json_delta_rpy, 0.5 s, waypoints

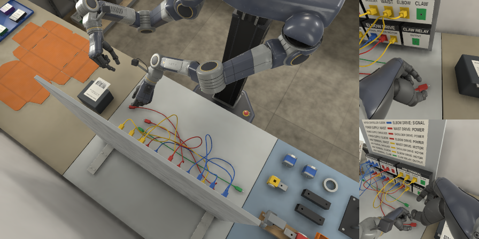R 415 -364 273, -2 62 -79, 96 24 17, 12, tips 15 28 124, 15 66 126, 7 43 74, -10 40 66, -21 39 59. L 439 -307 59, 29 -53 -80, -88 -48 0, 12, tips 15 -27 125, 15 -66 125, 6 -43 74, -10 -40 66, -22 -39 60. Base. Camera 738 181 1056, -31 -23 -92, -54 84 -3

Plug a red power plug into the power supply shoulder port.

{"right": {"position": {"x": 0.0, "y": 0.0, "z": -0.1}, "rotation": {"roll": -0.1, "pitch": 0.0, "yaw": 0.0}, "thumb": {"thumb_x": -0.6, "thumb_y": 0.2, "thumb_z": 0.1}, "index": {"index_x": -0.1, "index_y": 0.3, "index_z": -0.1}, "middle": {"middle_x": -0.1, "middle_y": 0.1, "middle_z": 0.2}, "ring": {"ring_x": -0.1, "ring_y": 0.4, "ring_z": 0.3}, "little": {"little_x": 0.6, "little_y": 0.2, "little_z": -0.8}}, "left": {"position": {"x": 14.3, "y": 4.7, "z": -44.1}, "rotation": {"roll": 0.2, "pitch": 0.2, "yaw": 0.8}, "thumb": {"thumb_x": -0.1, "thumb_y": 0.0, "thumb_z": 0.0}, "index": {"index_x": -0.2, "index_y": 0.2, "index_z": -0.1}, "middle": {"middle_x": -0.1, "middle_y": -0.1, "middle_z": 0.2}, "ring": {"ring_x": -0.1, "ring_y": -0.2, "ring_z": -0.1}, "little": {"little_x": 0.3, "little_y": 0.5, "little_z": -0.4}}, "base": {"forward": 0.0, "left": 0.1, "turn_left": 0.0}}
